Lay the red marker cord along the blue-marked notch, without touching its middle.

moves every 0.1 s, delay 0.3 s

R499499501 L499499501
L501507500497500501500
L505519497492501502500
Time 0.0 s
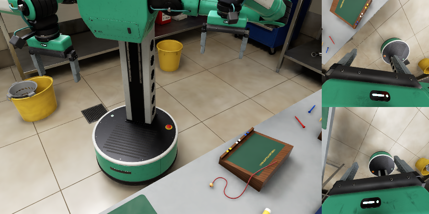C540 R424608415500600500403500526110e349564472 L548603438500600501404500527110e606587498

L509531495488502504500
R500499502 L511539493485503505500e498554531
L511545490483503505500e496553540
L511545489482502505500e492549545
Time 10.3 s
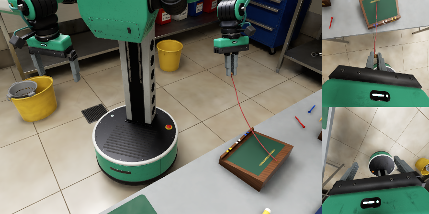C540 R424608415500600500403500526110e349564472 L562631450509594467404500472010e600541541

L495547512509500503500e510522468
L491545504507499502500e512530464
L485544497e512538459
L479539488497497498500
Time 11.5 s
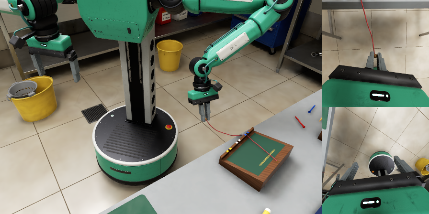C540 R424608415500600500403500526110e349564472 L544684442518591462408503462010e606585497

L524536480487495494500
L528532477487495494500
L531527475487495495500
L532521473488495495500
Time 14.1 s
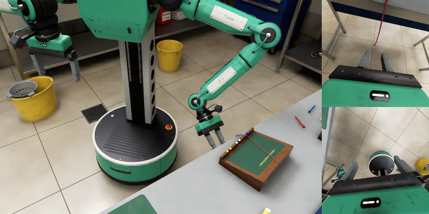C540 R424608415500600500403500526110e349564472 L559705436542562434416500446036e601607491

L494491509
hold
hold
L500499501
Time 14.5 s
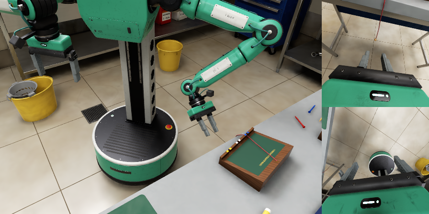C540 R424608415500600500403500526110e349564472 L554698445542562434416500446036e602605492

hold
hold
hold
hold
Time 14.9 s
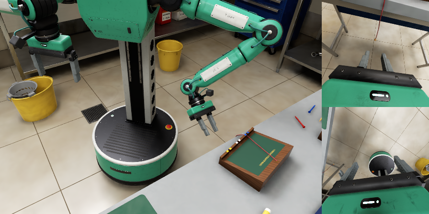C540 R424608415500600500403500526110e349564472 L554698445542562434416500446036e602605492

hold
hold
hold
hold
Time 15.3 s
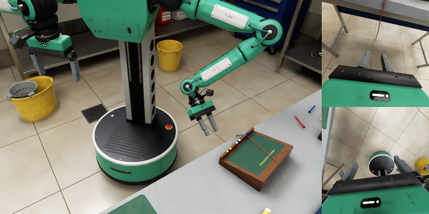C540 R424608415500600500403500526110e349564472 L554698445542562434416500446036e602605492

hold
hold
hold
hold
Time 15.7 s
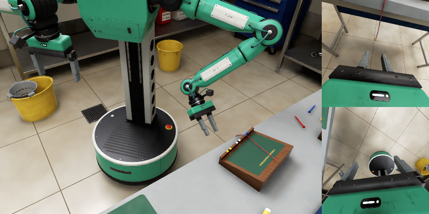C540 R424608415500600500403500526110e349564472 L554698445542562434416500446036e602605492

hold
hold
hold
hold
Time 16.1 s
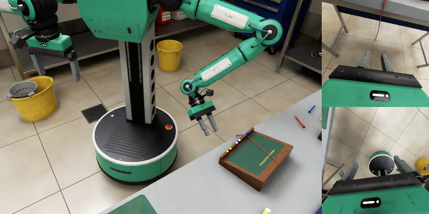C540 R424608415500600500403500526110e349564472 L554698445542562434416500446036e602605492

hold
hold
hold
hold
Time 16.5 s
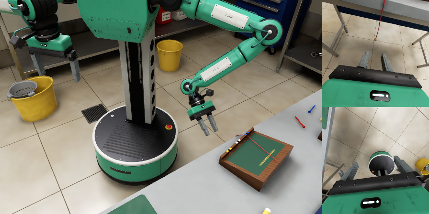C540 R424608415500600500403500526110e349564472 L554698445542562434416500446036e602605492

done
